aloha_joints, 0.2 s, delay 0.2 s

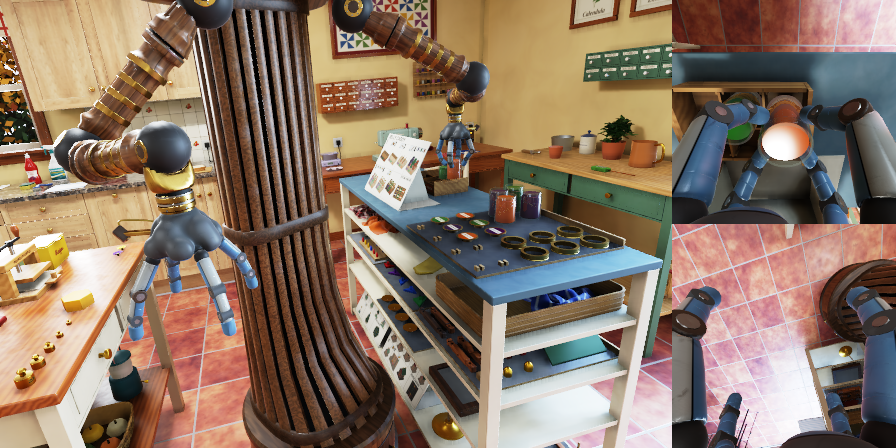R joints -62 -48 69 122 45 -98 -81, 376 -506 155, 0 0 -100, 0 100 0, 195, tips 0 -110 179, 109 0 179, 0 109 179, -109 0 179. L joints 47 60 95 83 -60 -83 62, 57 870 133, 0 0 -100, 96 28 0, 61, tips 0 41 179, 39 0 178, -1 -40 178, -42 0 179. Torso joints 643. Base. Camera 1030 -733 505, -71 62 -33, 68 73 -9
[0.823, 1.039, 1.654, 1.454, -1.049, -1.441, 1.087, 0.31, 0.000, 0.041, 0.179, 0.039, 0.000, 0.178, -0.001, -0.040, 0.178, -0.042, 0.000, 0.179, -1.083, -0.845, 1.206, 2.137, 0.784, -1.702, -1.407, 1.00, 0.000, -0.110, 0.179, 0.109, 0.000, 0.179, 0.000, 0.109, 0.179, -0.109, 0.000, 0.179, 0.643, 0.000, 0.000, 0.000]

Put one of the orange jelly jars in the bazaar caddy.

[0.837, 1.006, 1.676, 1.391, -1.023, -1.385, 1.111, 0.24, 0.000, 0.021, 0.170, 0.014, 0.001, 0.167, -0.003, -0.012, 0.165, -0.011, 0.002, 0.165, -1.084, -0.846, 1.208, 2.138, 0.785, -1.703, -1.407, 1.00, 0.000, -0.110, 0.179, 0.109, 0.000, 0.179, 0.000, 0.109, 0.179, -0.109, 0.000, 0.179, 0.642, 0.000, 0.000, 0.000]
